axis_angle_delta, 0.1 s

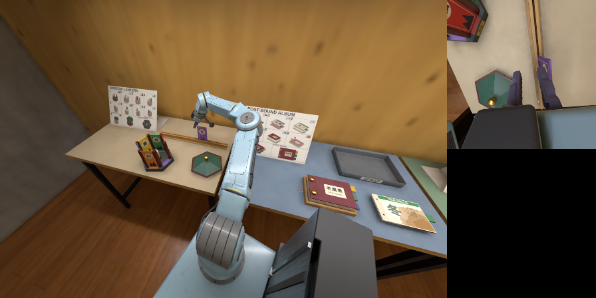R 540 -470 179, 40 12 -91, 29 -96 0, 24. Camera -17 114 739, 37 -62 -69, -86 -52 0

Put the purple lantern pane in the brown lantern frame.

position: -1.1 -3.2 -0.7; rotation: 0.00 0.00 -1.00 2.0
